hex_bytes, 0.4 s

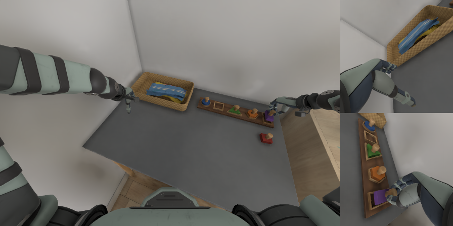R 528 481 388, -1 100 0, -29 0 96, 15, tips 13 24 104, 18 52 105, 3 52 106, -11 46 102. L -186 425 394, 0 100 0, -1 0 -100, 81, tips 13 11 103, 18 -85 105, 3 -90 105, -11 -90 103. Base. Head 0 52. Camera 555, 0 79 62, 100 0 0

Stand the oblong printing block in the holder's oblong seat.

80B7E882B79B7927C7FDB800800800800800800800800800800800800800800800800800800016800800800800800800800800800800800800800800800800800
